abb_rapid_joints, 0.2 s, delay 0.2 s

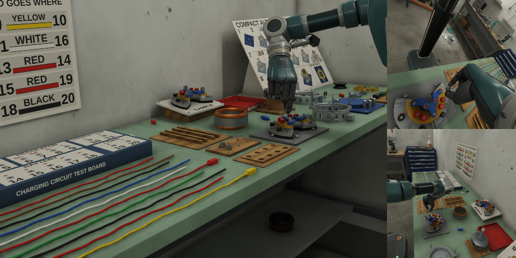R joints 74 57 -88 82 118 -89 -110, 468 -256 81, 0 0 -100, -66 76 0, 1, tips 15 35 124, 16 58 125, 6 45 63, -10 43 56, -22 42 51. Torso joints 764. Base. Camera -178 815 368, 66 -71 -27, -74 -67 -4
MoveAbsJ [73.8,56.8,-87.9,81.7,118.2,-88.8,-109.9], vmax, fine, tool0;
g_MoveTo 1.4;
Set_thumb [15.1,35.4,124.0];
Set_index [16.1,58.4,125.3];
Set_middle [6.4,45.2,62.8];
Set_ring [-10.1,43.2,55.6];
Set_little [-22.0,42.0,50.6];
Set_torso [764.2];
Set_base [0.0,0.0,0.0];

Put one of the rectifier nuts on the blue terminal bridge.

MoveAbsJ [73.0,56.3,-88.2,80.1,117.3,-90.3,-113.3], vmax, fine, tool0;
g_MoveTo 0.0;
Set_thumb [16.1,46.6,120.2];
Set_index [17.7,48.3,122.0];
Set_middle [6.4,45.2,62.7];
Set_ring [-10.4,42.6,55.7];
Set_little [-21.5,41.6,51.0];
Set_base [0.1,0.0,0.0];
